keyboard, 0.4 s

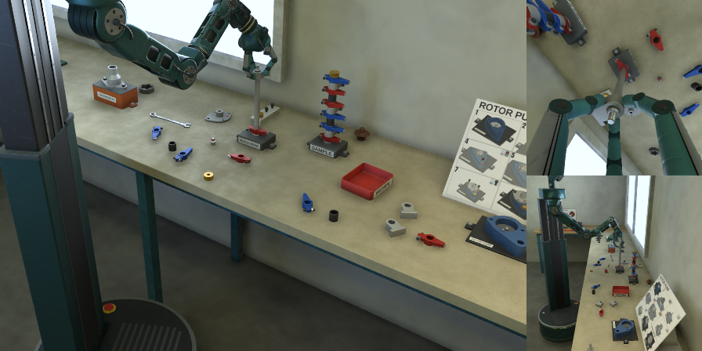R -1 784 1860, 10 98 16, -99 9 8, 30, tips 0 -25 151, 19 11 151, -20 12 151. Base. Camera 1037, 1 53 85, 100 -2 0

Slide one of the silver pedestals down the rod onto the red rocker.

> d1 f11 w2 i7 l4 z3 thumb 0 -10 3 index 7 3 3 middle -9 8 4
